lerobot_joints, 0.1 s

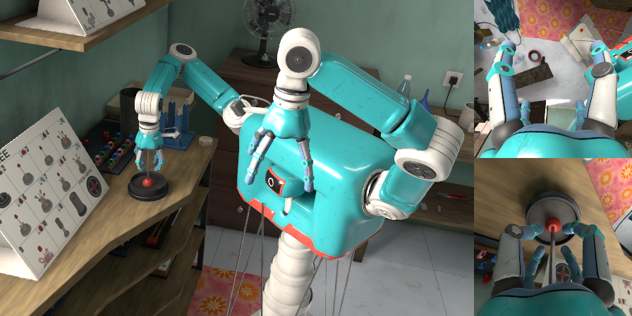R joints 48 109 -42 133 106 -80 24, 306 -406 915, -2 1 -100, 95 30 -1, 42, tips 0 -28 123, 28 0 123, 0 28 123, -28 0 123. L joints 140 56 -91 70 -47 115 -41, 413 203 1261, 0 0 -100, 0 -100 0, 126, tips 0 73 123, 73 0 123, 0 -73 123, -73 0 123. Torso joints 353. Base. Camera 975 663 1679, -61 -62 -49, -75 65 10
{"right_j1.pos": 48.4, "right_j2.pos": 108.6, "right_j3.pos": -42.4, "right_j4.pos": 133.0, "right_j5.pos": 105.9, "right_j6.pos": -80.0, "right_j7.pos": 24.2, "right_grip.pos": 34, "right_thumb_x.pos": 0.0, "right_thumb_y.pos": -27.8, "right_thumb_z.pos": 123.0, "right_index_x.pos": 27.6, "right_index_y.pos": 0.0, "right_index_z.pos": 122.7, "right_middle_x.pos": 0.0, "right_middle_y.pos": 28.0, "right_middle_z.pos": 122.8, "right_ring_x.pos": -28.0, "right_ring_y.pos": 0.0, "right_ring_z.pos": 123.0, "left_j1.pos": 140.2, "left_j2.pos": 56.4, "left_j3.pos": -91.4, "left_j4.pos": 70.3, "left_j5.pos": -47.0, "left_j6.pos": 115.1, "left_j7.pos": -41.0, "left_grip.pos": 100, "left_thumb_x.pos": 0.0, "left_thumb_y.pos": 72.7, "left_thumb_z.pos": 123.1, "left_index_x.pos": 72.8, "left_index_y.pos": 0.0, "left_index_z.pos": 123.1, "left_middle_x.pos": 0.0, "left_middle_y.pos": -72.8, "left_middle_z.pos": 123.1, "left_ring_x.pos": -72.8, "left_ring_y.pos": 0.0, "left_ring_z.pos": 123.1, "t1.pos": 353.2, "forward.pos": 0.0, "left.pos": 0.0, "turn_left.pos": 0.0}

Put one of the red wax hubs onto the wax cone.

{"right_j1.pos": 48.7, "right_j2.pos": 108.8, "right_j3.pos": -42.2, "right_j4.pos": 132.9, "right_j5.pos": 106.4, "right_j6.pos": -80.4, "right_j7.pos": 24.1, "right_grip.pos": 34, "right_thumb_x.pos": 0.0, "right_thumb_y.pos": -28.0, "right_thumb_z.pos": 123.0, "right_index_x.pos": 27.9, "right_index_y.pos": 0.0, "right_index_z.pos": 122.7, "right_middle_x.pos": 0.0, "right_middle_y.pos": 27.5, "right_middle_z.pos": 123.0, "right_ring_x.pos": -27.9, "right_ring_y.pos": 0.0, "right_ring_z.pos": 123.0, "left_j1.pos": 140.2, "left_j2.pos": 56.5, "left_j3.pos": -91.4, "left_j4.pos": 70.3, "left_j5.pos": -47.0, "left_j6.pos": 115.1, "left_j7.pos": -41.0, "left_grip.pos": 100, "left_thumb_x.pos": 0.0, "left_thumb_y.pos": 72.7, "left_thumb_z.pos": 123.1, "left_index_x.pos": 72.8, "left_index_y.pos": 0.0, "left_index_z.pos": 123.1, "left_middle_x.pos": 0.0, "left_middle_y.pos": -72.8, "left_middle_z.pos": 123.1, "left_ring_x.pos": -72.8, "left_ring_y.pos": 0.0, "left_ring_z.pos": 123.1, "t1.pos": 353.2, "forward.pos": 0.0, "left.pos": 0.0, "turn_left.pos": 0.0}
